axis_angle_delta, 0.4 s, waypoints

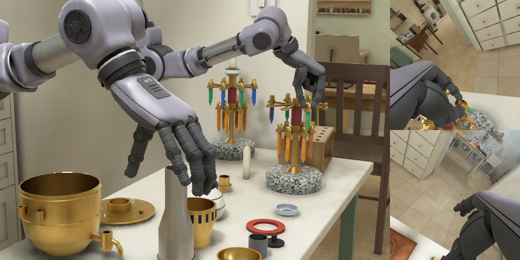R 600 -440 270, 0 0 -100, 100 0 0, 96, tips 15 -12 123, 26 105 124, 5 106 125, -16 106 122, -40 102 103. L 545 352 242, 0 0 -100, -74 -67 0, 3, tips 15 -33 124, 21 -57 126, 5 -44 63, -12 -43 56, -28 -40 50. Base. Camera 989 -1107 506, -45 86 -22, 88 47 1

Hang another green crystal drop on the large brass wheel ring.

left gripper: 0.7; thumb: 0.0 0.4 0.0; index: 0.0 -0.3 0.0; middle: 0.0 0.0 0.0; ring: 0.0 0.0 0.0; little: 0.0 0.0 0.0
